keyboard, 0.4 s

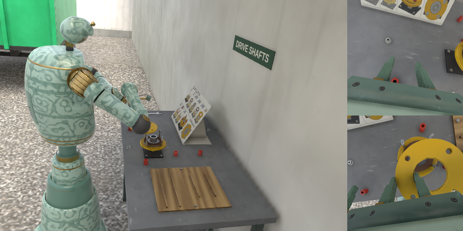R -114 713 1493, 36 93 10, 25 0 -97, 40. L -170 778 1703, 70 71 11, 16 0 -99, 49. Base. Camera 890, 4 40 91, 100 -10 0

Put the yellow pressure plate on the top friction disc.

R> a4 f7 w2 x40
